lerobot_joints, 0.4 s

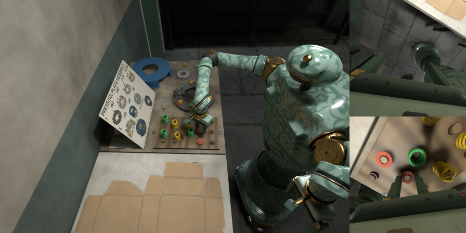R joints 105 35 -98 109 -121 100 0, 479 -129 21, 0 0 -100, 68 -74 0, 34. L joints 43 136 -14 134 164 -96 50, 284 378 221, 0 0 -100, 0 -100 0, 110. Torso joints 239. Base. Camera 633 543 925, -3 -66 -75, -99 14 -8
{"right_j1.pos": 104.9, "right_j2.pos": 34.7, "right_j3.pos": -97.9, "right_j4.pos": 108.5, "right_j5.pos": -121.0, "right_j6.pos": 99.9, "right_j7.pos": 0.5, "right_grip.pos": 31, "left_j1.pos": 42.9, "left_j2.pos": 136.2, "left_j3.pos": -13.7, "left_j4.pos": 133.8, "left_j5.pos": 163.6, "left_j6.pos": -95.7, "left_j7.pos": 50.1, "left_grip.pos": 100, "t1.pos": 239.1, "forward.pos": 0.0, "left.pos": 0.0, "turn_left.pos": 0.0}

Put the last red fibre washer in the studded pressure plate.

{"right_j1.pos": 105.7, "right_j2.pos": 34.7, "right_j3.pos": -97.7, "right_j4.pos": 108.5, "right_j5.pos": -120.4, "right_j6.pos": 100.6, "right_j7.pos": 0.0, "right_grip.pos": 24, "left_j1.pos": 42.9, "left_j2.pos": 136.2, "left_j3.pos": -13.7, "left_j4.pos": 133.8, "left_j5.pos": 163.6, "left_j6.pos": -95.7, "left_j7.pos": 50.1, "left_grip.pos": 100, "t1.pos": 239.1, "forward.pos": 0.0, "left.pos": 0.1, "turn_left.pos": 0.0}
